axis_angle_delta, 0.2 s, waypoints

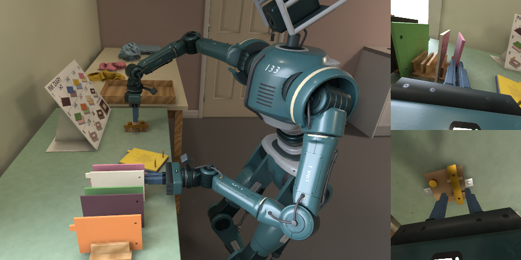R 492 -402 63, 1 0 -100, 15 99 0, 40. L 512 69 64, 99 -14 -1, -14 -99 0, 4. Base. Camera 572 801 604, -26 -86 -45, -96 26 5

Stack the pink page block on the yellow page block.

right position: 0.0 0.0 0.0; rotation: -0.01 0.04 -1.00 0.5
left position: 0.0 0.0 0.0; rotation: -0.05 -1.00 -0.07 0.5; gripper: 0.0
base: 0.1 0.0 0.0
